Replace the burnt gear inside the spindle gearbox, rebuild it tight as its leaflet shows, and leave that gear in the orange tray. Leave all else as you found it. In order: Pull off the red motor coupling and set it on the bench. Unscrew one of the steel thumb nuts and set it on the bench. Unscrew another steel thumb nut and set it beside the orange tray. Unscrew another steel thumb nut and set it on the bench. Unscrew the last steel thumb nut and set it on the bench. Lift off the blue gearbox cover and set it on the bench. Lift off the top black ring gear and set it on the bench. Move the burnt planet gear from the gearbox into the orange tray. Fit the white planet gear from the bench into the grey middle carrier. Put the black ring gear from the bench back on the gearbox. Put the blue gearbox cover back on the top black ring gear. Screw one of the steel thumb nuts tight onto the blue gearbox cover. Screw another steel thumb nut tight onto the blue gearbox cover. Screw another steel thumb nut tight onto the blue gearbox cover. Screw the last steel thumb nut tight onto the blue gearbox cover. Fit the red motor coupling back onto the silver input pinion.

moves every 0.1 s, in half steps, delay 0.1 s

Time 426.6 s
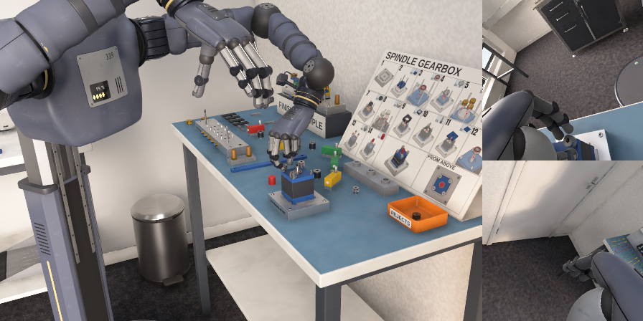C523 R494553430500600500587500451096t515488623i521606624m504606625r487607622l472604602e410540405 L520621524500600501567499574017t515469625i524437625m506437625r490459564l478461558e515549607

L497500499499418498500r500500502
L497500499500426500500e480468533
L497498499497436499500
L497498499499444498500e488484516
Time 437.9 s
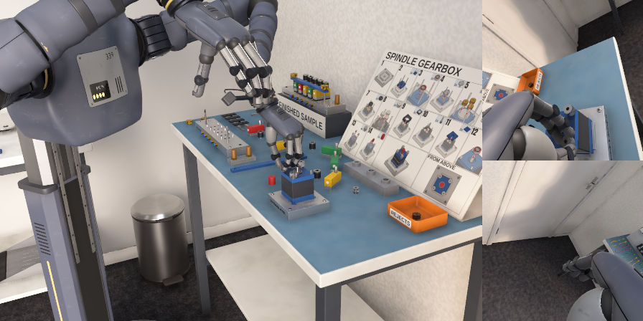C523 R494553431500600500587500451096t515488623i521606624m504606625r487607622l472604602e410540405 L519622523500600501431499572007t516465624i524443625m506443625r490460561l479460555e512539614

L499500503498564501500e490452492
L501500502498556501500t498491497r500499498l500499498e496452481
L503498501498546501500e500472484
L503498501498538501500r499499498l500499498e502502499
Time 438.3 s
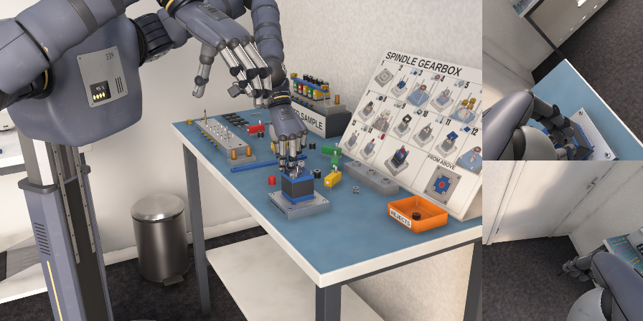C523 R494553430500600500587500451096t515488623i521606624m504606625r487607622l472604602e410540405 L519622523500600501475499597007t516465624i524443625m506443625r490459558l478459553e509530614

L503498501500536500500
L503498501500538500500e503554521
L503500501500540500500r500498499e502562524
L503500501500556500500e508572509
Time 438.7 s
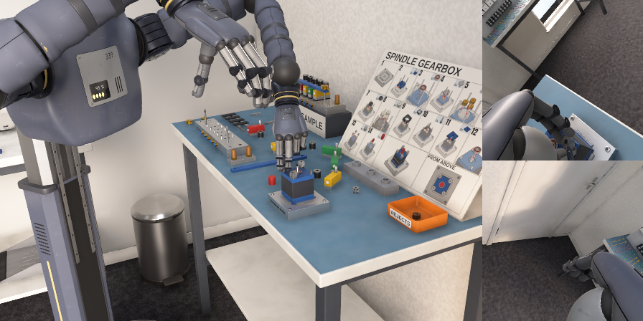C523 R494553430500600500587500451096t515488623i521606624m504606625r487607622l472604602e410540405 L520622523500600501504499600007t516465624i524443625m506443625r490458556l478458551e510535616

L503498501500576500500e514570492
L503498501500588500500
L503500501500598500500
L502500499500606500500
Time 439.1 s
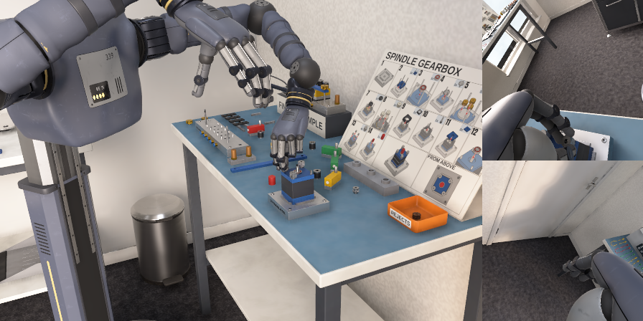C523 R494553431500600500587500451096t515488623i521606624m504606625r487607622l472604602e410540405 L520622524500600501554499584007t516465624i524443625m506443625r490457555l478458551e513549613

L502500499500610500500t496491497e529510407
L500498500500610500500
L500500500503608501500e516500405
L500500500502608499500e512490405
